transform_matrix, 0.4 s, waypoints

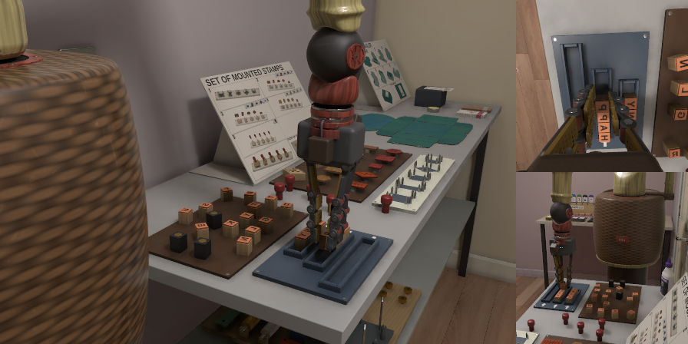R 488 -180 51, 0 0 -100, -5 100 0, 19. Camera -181 -488 395, 79 52 -32, 55 -84 1
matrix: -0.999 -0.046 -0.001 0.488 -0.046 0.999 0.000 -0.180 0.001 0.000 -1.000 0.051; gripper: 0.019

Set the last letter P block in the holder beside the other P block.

matrix: -0.999 -0.046 -0.001 0.490 -0.046 0.999 0.000 -0.179 0.001 0.000 -1.000 0.048; gripper: 0.011
